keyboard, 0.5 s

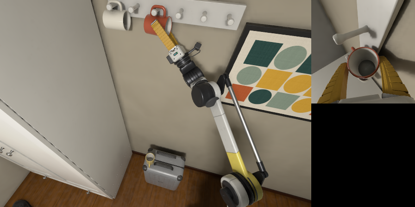R 16 297 662, -56 -56 61, 36 50 79, 92. Camera 2002, 1 77 63, 100 -1 0

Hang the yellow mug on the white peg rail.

> d29 f34 s43 z8
